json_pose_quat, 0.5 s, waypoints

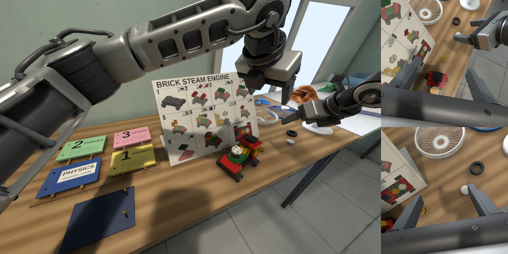R 561 -326 886, 63 9 -77, 14 -99 0, 80. L 485 -158 1006, 45 -46 -77, -72 -69 0, 80. Base. Camera 128 10 1131, 82 9 -57, 11 -99 0
{"right": {"position": [0.561, -0.326, 0.886], "rotation": [0.024, -0.938, -0.066, -0.339], "gripper": 0.080}, "left": {"position": [0.485, -0.158, 1.006], "rotation": [0.134, 0.864, -0.369, 0.314], "gripper": 0.080}, "base": [0.000, 0.000, 0.000]}

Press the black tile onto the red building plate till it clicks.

{"done": true}
